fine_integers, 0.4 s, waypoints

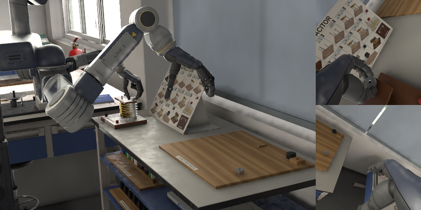R 401 -490 360, 0 0 -100, 97 -26 0, 96, tips 15 -12 123, 21 106 124, 4 106 125, -13 107 122, -28 104 102. L 579 487 135, 0 -1 -100, -85 53 -1, 21, tips 16 -28 124, 24 -64 125, 6 -64 125, -10 -43 56, -22 -42 51. Base. Camera -169 -1663 651, 37 90 -24, 92 -39 -5
40058,-49019,35971,24902,19120,-44,9600,1496,-1207,12305,2110,10567,12423,396,10634,12532,-1253,10670,12162,-2814,10437,10222,57916,48721,13540,15286,-27441,129,2119,1632,-2795,12419,2367,-6434,12474,592,-6393,12497,-1043,-4279,5606,-2209,-4155,5055,0,0,0

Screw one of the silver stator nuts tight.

40051,-49111,35943,24881,19115,43,9600,1492,-1200,12307,2112,10562,12425,393,10631,12533,-1256,10666,12164,-2815,10434,10224,57949,48743,13565,20817,-23495,-33,2954,1657,-2488,12434,2366,-6907,12482,595,-6895,12505,-1063,-4301,5604,-2174,-4156,5040,-34,36,5
